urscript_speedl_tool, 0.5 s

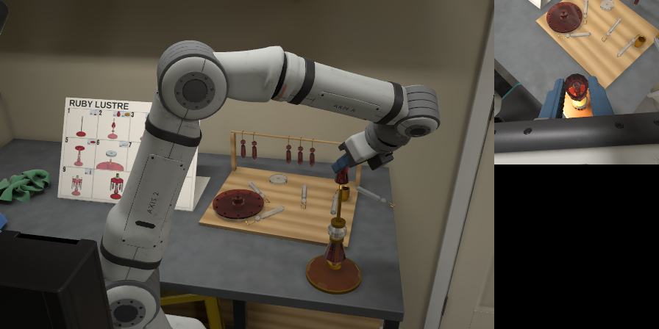R 190 486 868, -37 75 56, 83 -1 56, 29. Camera 1607, -1 49 87, 100 2 0

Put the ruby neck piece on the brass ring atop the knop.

speedl(in_tool([-0.010, 0.000, 0.014, 0.00, 0.00, 0.00]), a=5)
rq_move(254)
